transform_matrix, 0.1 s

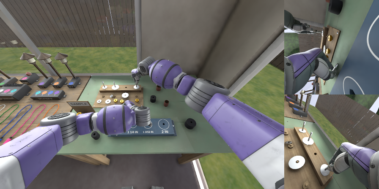R 672 42 83, 5 3 -100, 86 50 6, 0, tips 15 39 124, 16 56 125, 7 45 65, -10 43 57. L 461 118 16, 2 69 -73, -100 3 0, 0, tips 15 -36 124, 16 -54 126, 6 -44 68, -10 -40 60. Base. Head 0 48. Camera 150 0 528, 67 0 -74, 0 -100 0
right matrix: -0.500 0.865 0.047 0.672 0.866 0.499 0.030 0.042 0.002 0.056 -0.998 0.083; gripper: 0.000; thumb: 0.015 0.039 0.124; index: 0.016 0.056 0.125; middle: 0.007 0.045 0.065; ring: -0.010 0.043 0.057
left matrix: -0.018 -1.000 0.019 0.461 -0.727 0.026 0.686 0.118 -0.687 -0.001 -0.727 0.016; gripper: 0.000; thumb: 0.015 -0.036 0.124; index: 0.016 -0.054 0.126; middle: 0.006 -0.044 0.068; ring: -0.010 -0.040 0.060
base: 0.000 0.000 0.000
head: -0.001 0.837

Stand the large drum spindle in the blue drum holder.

right thumb: 0.016 0.046 0.122; index: 0.017 0.050 0.123; middle: 0.007 0.045 0.064; ring: -0.010 0.042 0.057
left matrix: -0.018 -1.000 0.019 0.461 -0.727 0.026 0.686 0.118 -0.687 -0.001 -0.727 0.018; thumb: 0.016 -0.045 0.121; index: 0.018 -0.044 0.123; middle: 0.006 -0.044 0.066; ring: -0.010 -0.041 0.057
